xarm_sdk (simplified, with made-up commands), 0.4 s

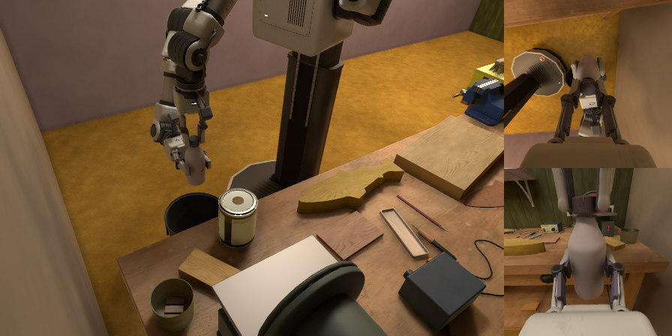R 651 129 889, 28 96 9, 96 -28 0, 48. L 648 119 974, 0 0 -100, 90 -43 0, 26. Camera 1127 682 1483, -61 -48 -63, -65 76 5
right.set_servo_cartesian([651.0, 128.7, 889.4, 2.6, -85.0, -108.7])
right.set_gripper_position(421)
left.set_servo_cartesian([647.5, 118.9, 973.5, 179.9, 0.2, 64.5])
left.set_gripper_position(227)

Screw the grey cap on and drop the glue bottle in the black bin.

right.set_servo_cartesian([650.3, 129.3, 884.2, -0.1, -85.0, -104.9])
right.set_gripper_position(353)
left.set_servo_cartesian([646.8, 118.4, 967.7, 180.1, 0.4, 63.5])
left.set_gripper_position(148)
